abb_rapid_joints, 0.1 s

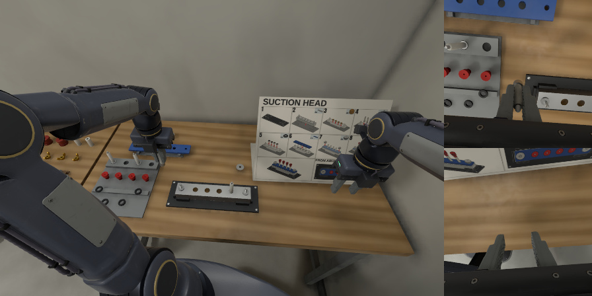R joints -20 19 -10 99 -18 67 1, 438 -183 141, 0 0 -100, 29 -96 0, 40. L joints 12 5 -5 107 -21 63 8, 366 366 118, 0 1 -100, 28 -96 0, 11. Torso joints 445. Base. Camera 46 28 632, 63 24 -74, 36 -93 0
T_ROB_R: MoveAbsJ [-20.4,18.9,-9.9,98.8,-17.9,67.2,1.4], vmax, fine, tool0;
T_ROB_R: g_MoveTo 39.8;
T_ROB_L: MoveAbsJ [12.3,5.1,-5.2,107.4,-21.4,62.6,8.1], vmax, fine, tool0;
T_ROB_L: g_MoveTo 10.9;
Set_torso [445.3];
Set_base [0.0,0.0,0.0];

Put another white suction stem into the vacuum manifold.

T_ROB_L: MoveAbsJ [6.5,4.3,-1.1,111.1,-22.2,63.5,18.6], vmax, fine, tool0;
T_ROB_L: g_MoveTo 0.0;
